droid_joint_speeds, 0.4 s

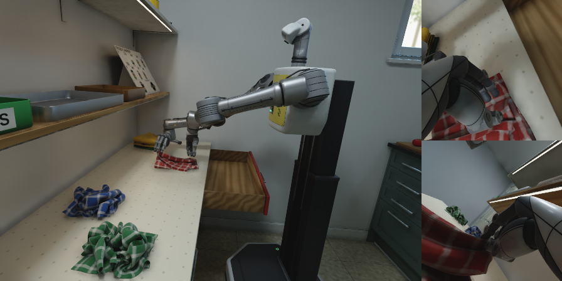R joints 41 34 -17 38 130 -86 -111, 691 -243 879, 25 75 -62, -3 64 77, 0, tips 19 51 132, 29 60 136, 6 59 136, -12 53 132. L joints 76 0 -90 79 68 -53 17, 497 -262 865, -3 24 -97, -13 96 25, 26, tips 15 -31 134, 26 -72 136, 7 -73 135, -11 -72 132. Torso joints 800. Base. Camera 514 1059 1313, -8 -96 -26, -100 7 7

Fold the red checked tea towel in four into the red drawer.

[0.00, 0.00, 0.00, 0.00, 0.00, 0.00, 0.00, 1.00, 0.000, 0.000, 0.000, 0.000, 0.000, 0.000, 0.000, 0.000, 0.000, 0.000, 0.000, 0.000, 0.00, 0.00, 0.00, 0.00, 0.00, 0.00, 0.00, 0.63, 0.001, -0.005, -0.001, -0.002, 0.000, -0.001, 0.000, -0.002, 0.000, 0.000, -0.013, 0.000, 0.000, 0.000, 0.000, 0.000]
